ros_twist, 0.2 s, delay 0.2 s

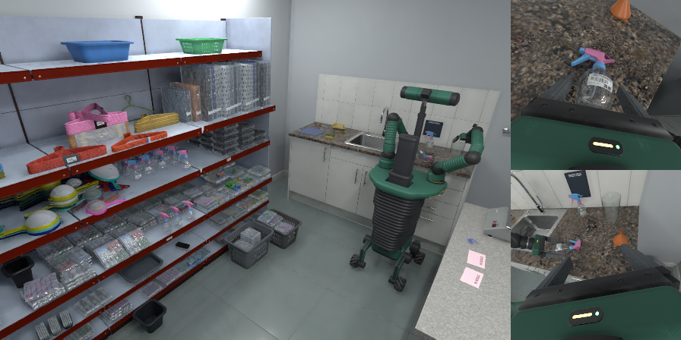R 390 -245 1181, 71 38 -59, 47 -88 0, 110. L 501 69 947, 40 -57 -72, -82 -58 1, 97. Base. Camera -2495 -714 2021, 65 64 -42, 70 -72 0

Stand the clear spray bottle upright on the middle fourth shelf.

right_twist: {linear: {x: 0.000, y: 0.000, z: 0.000}, angular: {x: 0.00, y: 0.00, z: 0.00}}
right_gripper: {position: 0.110}
left_twist: {linear: {x: -0.003, y: 0.004, z: 0.001}, angular: {x: 0.59, y: 0.40, z: -0.02}}
left_gripper: {position: 0.097}
cmd_vel: {linear: {x: 0.000, y: 0.000}, angular: {z: 0.00}}
